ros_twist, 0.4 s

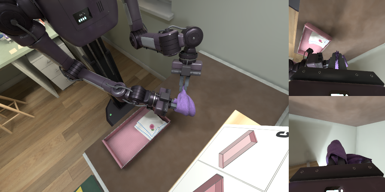R 578 51 217, 83 52 -21, -55 83 -9, 4. L 520 106 239, 26 -39 -88, 85 53 1, 8. Base. Camera 696 -196 736, -46 28 -84, 68 72 -14

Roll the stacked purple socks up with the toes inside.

right_twist: {linear: {x: -0.006, y: 0.016, z: 0.029}, angular: {x: 0.00, y: 0.00, z: 0.00}}
right_gripper: {position: 0.000}
left_twist: {linear: {x: 0.002, y: -0.002, z: -0.008}, angular: {x: -0.07, y: -0.01, z: 0.02}}
left_gripper: {position: 0.007}
cmd_vel: {linear: {x: 0.000, y: 0.000}, angular: {z: 0.000}}
